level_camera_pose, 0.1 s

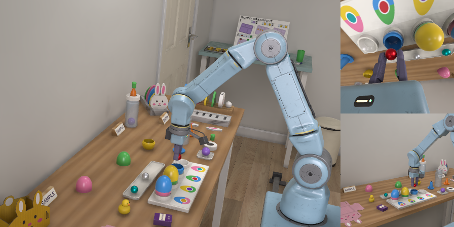R 88 661 1393, 0 100 0, -29 0 -96, 24. Base. Camera 750, 3 34 94, 99 -10 0
R522665598500600500471500404024 B500500500

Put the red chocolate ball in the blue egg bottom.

R522666598500600500471500404023
